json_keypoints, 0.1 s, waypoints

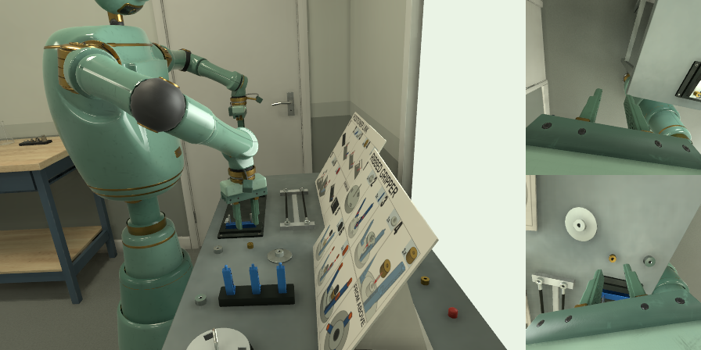R 367 -219 76, 0 0 -100, -89 -46 0, 36. L 301 422 173, 0 0 -100, 0 -100 0, 40. Base. Camera 478 -1079 508, -6 94 -33, 100 4 -8
{"right": {"points": [366.7, -219.3, 196.2, 391.4, -206.2, 76.2, 341.7, -231.8, 76.2]}, "left": {"points": [300.5, 421.5, 292.5, 300.6, 391.6, 172.5, 300.7, 451.8, 172.6]}, "base": [0.0, 0.0, 0.000]}

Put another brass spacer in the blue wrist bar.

{"right": {"points": [366.7, -224.2, 168.2, 391.5, -211.9, 48.2, 342.1, -238.1, 48.3]}, "left": {"points": [300.2, 422.1, 292.6, 300.5, 392.2, 172.5, 300.7, 452.4, 172.6]}, "base": [-0.2, 0.1, 0.000]}
